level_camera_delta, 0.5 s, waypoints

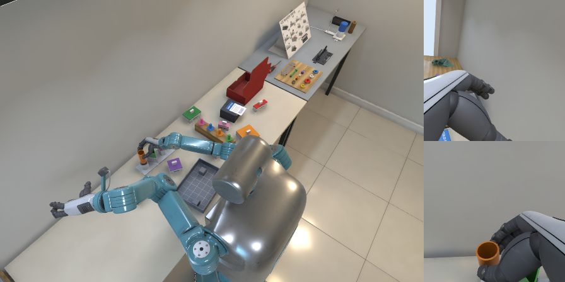R -331 1238 862, -60 71 -38, -56 -2 83, 30, tips 15 24 124, 21 69 125, 5 68 125. L -424 837 417, -58 53 62, 73 0 68, 96, tips 15 12 123, 21 -106 124, 4 -106 125. Base. Camera 1381, 3 79 61, 100 -3 0

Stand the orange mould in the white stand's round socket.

R498509504497499498485t501512497i500493498m499496499 L500500500 B500500500
